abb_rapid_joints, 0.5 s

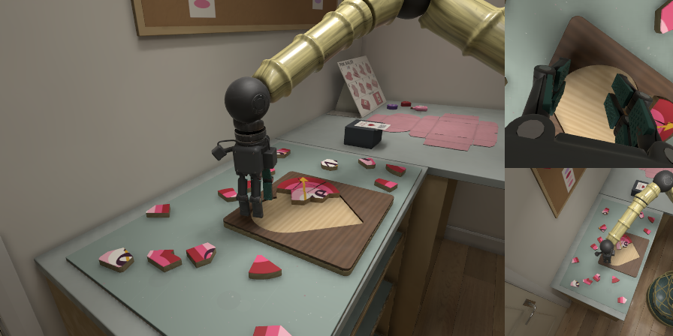R joints 125 17 54 99 120 69 55, 720 19 69, 0 -8 -100, 16 -98 8, 59. Torso joints 521. Camera 409 547 417, 47 -78 -40, -86 -50 -4
MoveAbsJ [124.7,16.8,53.9,99.1,120.2,68.7,55.5], vmax, fine, tool0;
g_MoveTo 59.2;
Set_torso [521.3];

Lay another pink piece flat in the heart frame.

MoveAbsJ [117.5,5.8,59.9,81.9,121.8,72.2,41.7], vmax, fine, tool0;
